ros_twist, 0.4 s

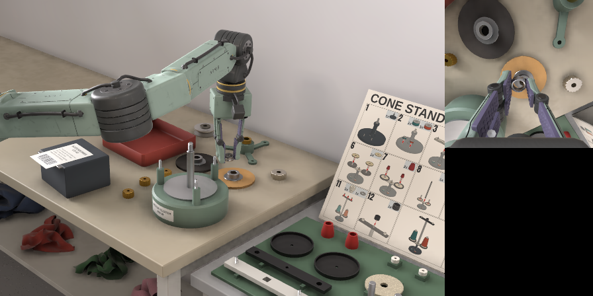R 696 -271 865, 0 1 -100, 83 -57 -1, 24. Base. Camera -433 -1293 1571, 67 62 -42, 69 -73 2

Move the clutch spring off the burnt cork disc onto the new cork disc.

twist: {linear: {x: 0.000, y: -0.023, z: -0.025}, angular: {x: 0.00, y: 0.00, z: 0.00}}
gripper: {position: 0.014}
cmd_vel: {linear: {x: 0.000, y: 0.000}, angular: {z: 0.000}}
